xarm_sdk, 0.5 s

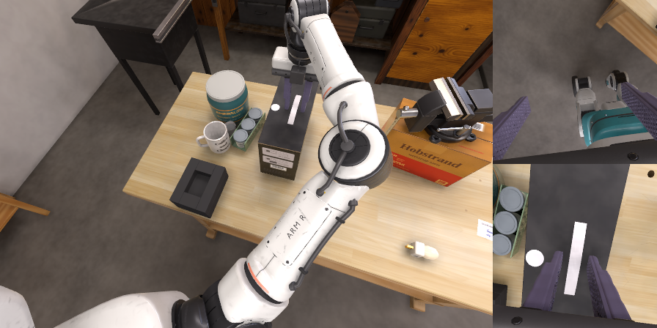R 432 -601 215, 0 0 -100, -70 -72 0, 35. L 324 158 388, 0 0 -100, 0 -100 0, 128. Camera 62 -317 748, 44 -13 -89, -44 -89 -9
right.set_servo_cartesian([431.9, -601.1, 215.2, -179.9, -0.1, -44.2])
right.set_gripper_position(232)
left.set_servo_cartesian([324.4, 158.1, 388.1, 179.9, 0.0, 0.1])
left.set_gripper_position(850)

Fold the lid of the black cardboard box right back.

right.set_servo_cartesian([431.8, -601.3, 210.5, -179.9, -0.1, -44.3])
right.set_gripper_position(0)
left.set_servo_cartesian([324.3, 158.2, 388.1, 179.9, 0.0, 0.1])
